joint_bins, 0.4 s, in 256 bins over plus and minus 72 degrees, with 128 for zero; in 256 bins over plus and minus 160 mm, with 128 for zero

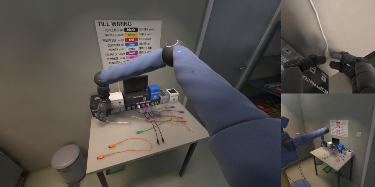R joints 103 14 -118 89 -59 9 30, 846 43 856, 9 10 -99, -71 70 0, 9, tips 0 -17 157, 15 15 160, -15 15 160. Torso joints 658. Base. Head -17 32. Camera 144 -30 1495, 81 -25 -54, -29 -96 0

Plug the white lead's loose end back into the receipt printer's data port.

127 127 128 127 127 128 128 19 128 128 128 128 129 129 128 129 128 128 128 128 128 128 128
